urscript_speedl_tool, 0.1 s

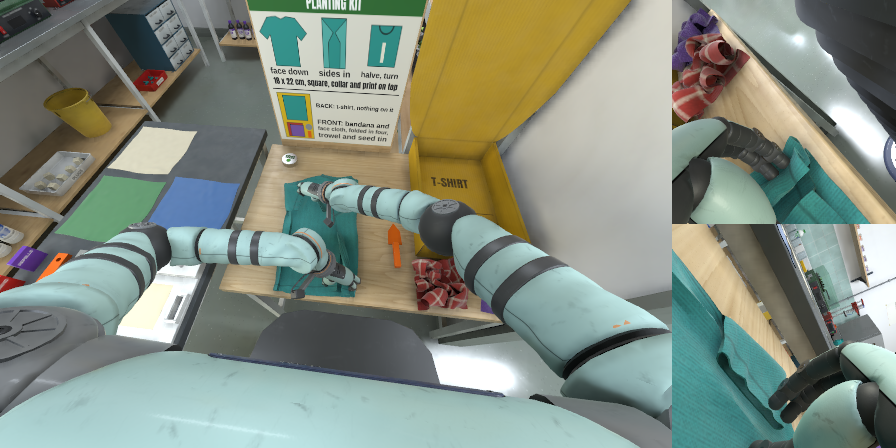R -95 611 471, -15 90 42, -86 -32 39, 25, tips 13 21 104, 18 58 105, 3 58 105. L 0 615 173, -15 99 2, -99 -15 8, 54, tips 13 -9 105, 18 -76 105, 4 -75 104. Base. Head 7 55. Camera 1416, -1 86 51, 100 1 0

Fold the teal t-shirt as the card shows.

speedl(in_tool([0.000, 0.000, 0.000, 0.00, 0.00, 0.00]), a=5) # right
rq_move(178) # right
set_thumb([0.000, 0.000, 0.000]) # right
set_index([0.000, 0.000, 0.000]) # right
set_middle([0.000, 0.000, 0.000]) # right
speedl(in_tool([-0.002, 0.016, 0.009, 0.29, -0.02, -0.01]), a=5) # left
rq_move(56) # left
set_thumb([0.000, 0.000, 0.000]) # left
set_index([0.000, 0.000, 0.000]) # left
set_middle([0.000, 0.000, 0.000]) # left
set_base([0.000, 0.000, 0.00])
set_head([0.00, 0.00])
